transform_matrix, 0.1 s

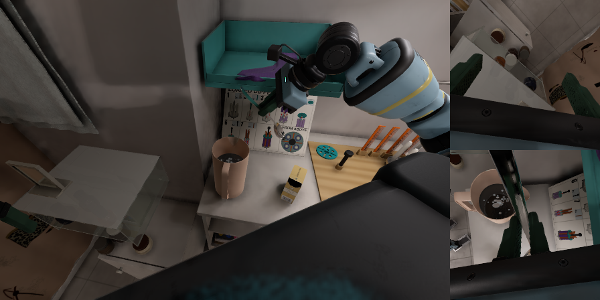R 451 -289 372, 47 33 -82, 84 -44 30, 12. L 368 348 281, 0 0 -100, 0 100 0, 110. Base. Camera 91 -30 642, 65 -26 -71, -37 -93 0
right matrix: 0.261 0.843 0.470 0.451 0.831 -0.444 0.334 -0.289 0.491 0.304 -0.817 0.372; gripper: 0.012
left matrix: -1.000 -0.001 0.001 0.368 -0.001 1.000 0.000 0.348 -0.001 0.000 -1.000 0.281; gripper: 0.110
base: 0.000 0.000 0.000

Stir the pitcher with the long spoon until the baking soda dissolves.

right matrix: 0.225 0.876 0.426 0.459 0.747 -0.437 0.502 -0.253 0.626 0.205 -0.752 0.404; gripper: 0.000
left matrix: -1.000 -0.001 0.000 0.368 -0.001 1.000 0.000 0.348 0.000 0.000 -1.000 0.281
